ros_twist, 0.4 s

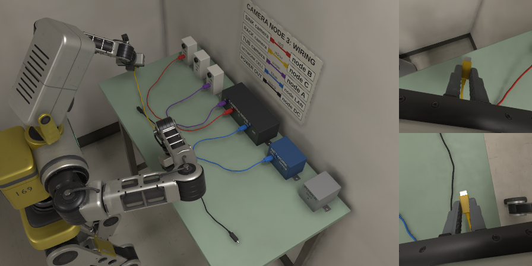R 396 -148 65, 6 -53 -85, -99 -11 0, 15. L 457 491 65, 29 50 -81, 87 -49 0, 15. Base. Camera 105 -808 1222, 29 56 -78, 89 -46 1

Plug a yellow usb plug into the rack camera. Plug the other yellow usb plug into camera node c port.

right_twist: {linear: {x: 0.000, y: 0.000, z: 0.000}, angular: {x: 0.00, y: 0.00, z: 0.00}}
right_gripper: {position: 0.000}
left_twist: {linear: {x: 0.000, y: 0.000, z: 0.000}, angular: {x: 0.00, y: 0.00, z: 0.00}}
left_gripper: {position: 0.000}
cmd_vel: {linear: {x: 0.121, y: 0.000}, angular: {z: 0.000}}
